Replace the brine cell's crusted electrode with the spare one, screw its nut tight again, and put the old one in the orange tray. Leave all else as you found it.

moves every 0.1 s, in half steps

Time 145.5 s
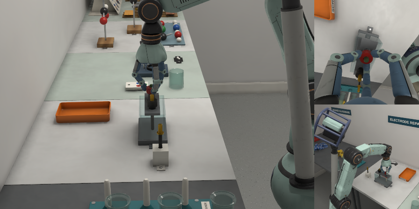C524 R495640598500600500597500478025t500479645i517510645m482510645e578555594

R500498500
R500488500t500511495
R500474500
R502454499
R510442497500504500500
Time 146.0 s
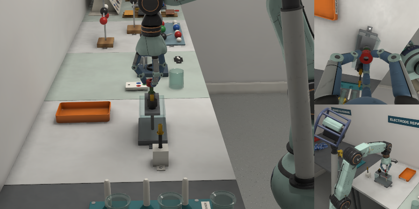C524 R495633598500600500597500477026t500479646i518510645m482510645e580554594

R543458486500512500500
R578478476500518500500
R598494471500522500500
R601508469499524498500t500515493i483490491m515489491
R590538473499524498500t500517492i481489489m518488489
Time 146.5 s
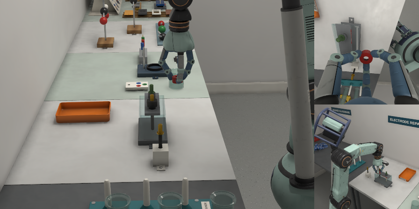C524 R515629592499600501592501461025t500479646i517509645m482510645e600549593

R570566478499518498500t500518491i479488487m520487488
R543590486499510498500
R517604493i480488488
R504610498500502500500
R500606500
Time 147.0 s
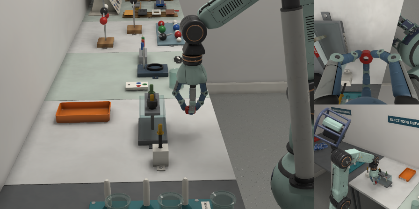C524 R525657589500600500588500452025t500479646i517509645m482509645e601549593

R500590500
R500570500
R500548500
R500528500
R501514502t500516492i483489490m517489490
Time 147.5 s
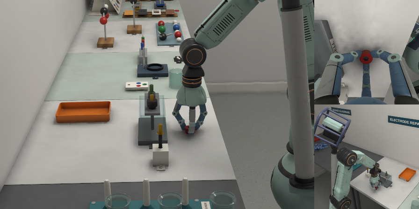C524 R525671589500600500588500453025t500479646i517509645m482509645e590551593

Rt500512494i487491493m513491493
Rt500514493i485490491m516489490
Rt500517492i481488489m519487488
Rt500515494i484490491m517489491
Rt500505498i494496497m506496497
R500500500499502498500t500499500i501501500m499501500
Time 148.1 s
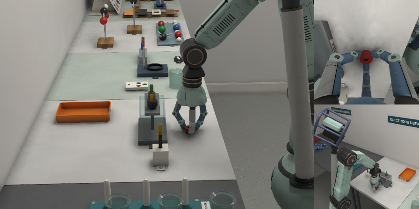C524 R526671589500600500588501452026t500478646i517510645m481510645e590551593

R500500500499504498500t500497500i503502500m497502500
R497498499500504500500t500495500i504502500m496502500
hold
R500500500i504502500m497501500
Rt500498501i504502501m498502501
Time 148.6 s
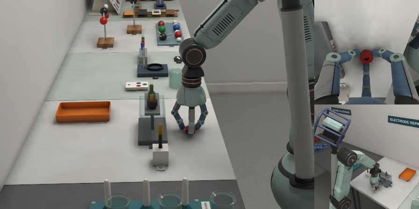C524 R525671589500600500587500450036t500473646i521512645m477512645e590551593

Ri503502501m498502501
R500496500t500498501i502502501
R500486500500506500500
R500472500500516500500i501501500m499501500
R500448500500530500500
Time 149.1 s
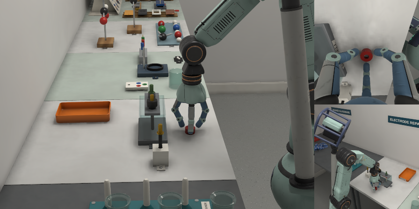C524 R525668589500600500584500446042t500471647i525515646m475514646e592550593

R500424500500544500500
R502406499500554500500
R500396500497560499500
R497394499497566499500
R492398502499574498500
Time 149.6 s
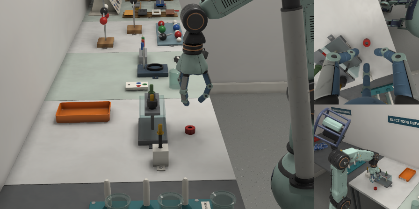C524 R525645589499600500551500414043t500471647i525515646m474515646e606548593

R479418507499588498500
R463440511499602498500
R453464514499608498500
R448480517500612500500
R446492518500610500500
